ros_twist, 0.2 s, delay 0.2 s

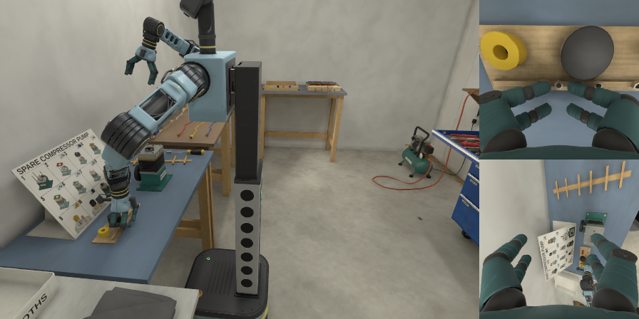R 403 -143 475, 37 11 -92, -93 1 -38, 93, tips 18 -55 131, 19 55 131, -19 55 131, -19 -55 131. L 317 316 7, 0 0 -100, 7 -100 0, 19, tips 19 18 108, 19 -18 108, -19 -18 109, -19 18 109. Base. Camera -204 1111 667, 11 -90 -42, -99 -12 0

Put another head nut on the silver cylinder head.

right_twist: {linear: {x: 0.000, y: 0.000, z: 0.000}, angular: {x: 0.00, y: 0.00, z: 0.00}}
right_gripper: {position: 0.094}
right_thumb: {thumb_x: 0.000, thumb_y: 0.000, thumb_z: 0.000}
right_index: {index_x: 0.000, index_y: 0.000, index_z: 0.000}
right_middle: {middle_x: 0.000, middle_y: 0.000, middle_z: 0.000}
right_ring: {ring_x: 0.000, ring_y: 0.000, ring_z: 0.000}
left_twist: {linear: {x: 0.000, y: 0.000, z: 0.000}, angular: {x: 0.00, y: 0.00, z: 0.00}}
left_gripper: {position: 0.009}
left_thumb: {thumb_x: 0.000, thumb_y: -0.008, thumb_z: 0.001}
left_index: {index_x: 0.000, index_y: 0.007, index_z: 0.001}
left_middle: {middle_x: 0.000, middle_y: 0.005, middle_z: 0.000}
left_ring: {ring_x: 0.000, ring_y: -0.005, ring_z: 0.000}
cmd_vel: {linear: {x: 0.000, y: 0.000}, angular: {z: 0.00}}
